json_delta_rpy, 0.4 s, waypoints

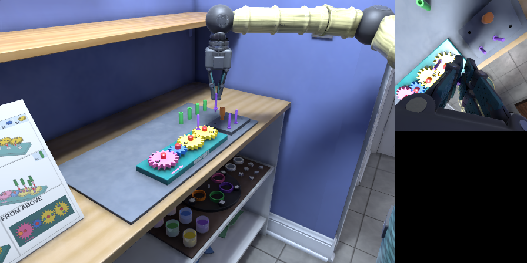R 755 -278 168, 0 3 -100, -79 -62 -2, 7. Base. Camera 215 474 491, 57 -69 -45, -77 -64 0

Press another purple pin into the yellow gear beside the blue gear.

{"arm": {"position": {"x": 3.2, "y": 87.8, "z": -17.5}, "rotation": {"roll": 1.0, "pitch": 0.2, "yaw": 0.0}, "grip": 0.00}}
